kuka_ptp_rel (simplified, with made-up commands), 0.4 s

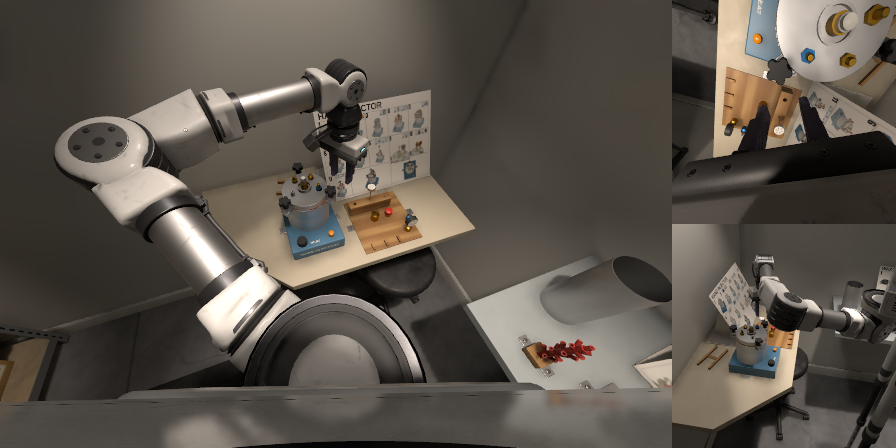R joints -54 108 85 111 72 88 -16, 693 -24 210, 0 0 -100, 66 75 0, 38. Torso joints 647. Base. Head -1 55. Camera 242 -1 624, 57 -1 -82, -2 -100 0

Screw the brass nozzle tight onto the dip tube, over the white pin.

PTP_REL {A1 11.61, A2 -0.08, A3 7.82, A4 -1.67, A5 2.06, A6 -6.48, A7 -36.54}
SET_torso({t1 1.0})
